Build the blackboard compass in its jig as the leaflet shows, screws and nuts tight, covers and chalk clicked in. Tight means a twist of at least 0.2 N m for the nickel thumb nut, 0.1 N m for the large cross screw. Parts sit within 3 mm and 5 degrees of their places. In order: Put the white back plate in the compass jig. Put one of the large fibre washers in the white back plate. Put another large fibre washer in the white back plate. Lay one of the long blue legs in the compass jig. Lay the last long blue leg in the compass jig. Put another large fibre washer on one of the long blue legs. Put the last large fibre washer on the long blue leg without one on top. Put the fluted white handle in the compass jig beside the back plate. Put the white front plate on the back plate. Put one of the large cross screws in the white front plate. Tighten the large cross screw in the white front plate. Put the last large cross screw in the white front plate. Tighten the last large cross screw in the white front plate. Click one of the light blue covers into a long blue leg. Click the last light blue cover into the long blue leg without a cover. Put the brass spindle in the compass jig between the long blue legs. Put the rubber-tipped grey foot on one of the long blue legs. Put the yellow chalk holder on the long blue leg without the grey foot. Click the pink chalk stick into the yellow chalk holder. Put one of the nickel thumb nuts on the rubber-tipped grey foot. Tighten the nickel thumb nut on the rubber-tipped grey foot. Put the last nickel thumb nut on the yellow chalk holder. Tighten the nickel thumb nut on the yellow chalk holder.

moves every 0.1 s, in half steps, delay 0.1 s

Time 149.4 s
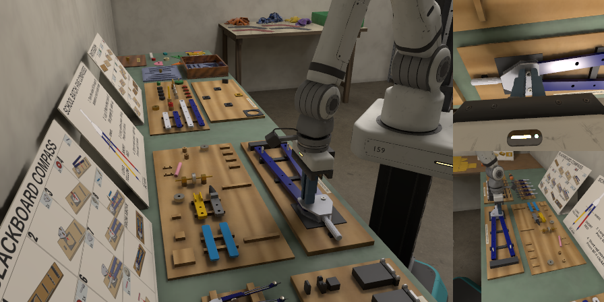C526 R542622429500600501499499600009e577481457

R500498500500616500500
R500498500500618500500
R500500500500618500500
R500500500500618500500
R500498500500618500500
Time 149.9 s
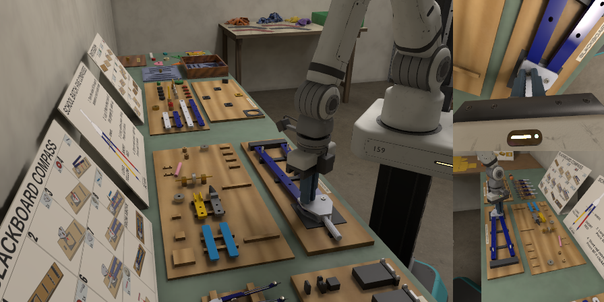C526 R542622429501600501586499550009e576481456

R500498500500618500500
R500500500500616500500
R500500500500616500500
R500498500500618500500
R500498500498618501500
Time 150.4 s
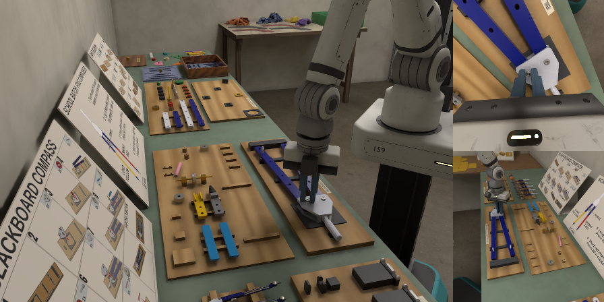C526 R542622429501600501586500450009e576481456

R500500500498618501500
R500500500500618500500
R500500500500618500500
R500498500500616500500
R500498500500616500500
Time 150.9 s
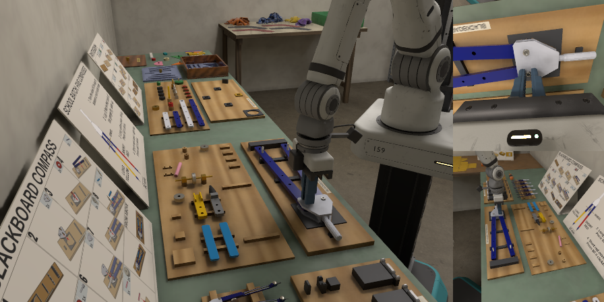C526 R542622429500600501499501400009e577481456

R500500500500618500500
R500500500500618500500
R500498500500618500500
R500498500498618501500
R500500500498618501500
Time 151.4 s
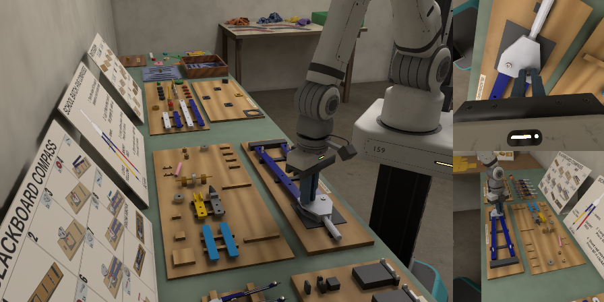C526 R542622429500600501412501452009e576481456

R500500500500616500500
R500500500500616500500
R500498500500610500500
R500498500500572500500
hold
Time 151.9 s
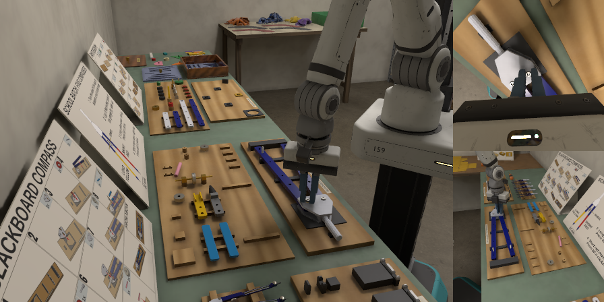C526 R542622429501600501409500542009e576481456

R500500500500504500500
hold
R500498500500500500514
R500498500500500500509
hold
hold
